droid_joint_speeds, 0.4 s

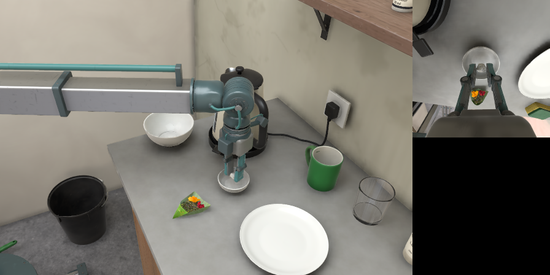R joints 31 91 179 268 0 -91 -48, 829 -463 52, 0 0 -100, 30 -96 0, 21. Torso joints 679. Base. Camera 444 -1078 732, 35 71 -62, 90 -45 0

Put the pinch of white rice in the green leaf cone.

[0.15, 0.04, -0.065, -0.069, 0.00, -0.04, -0.15, 0.81, 0.000, 0.000, 0.000, 0.000]
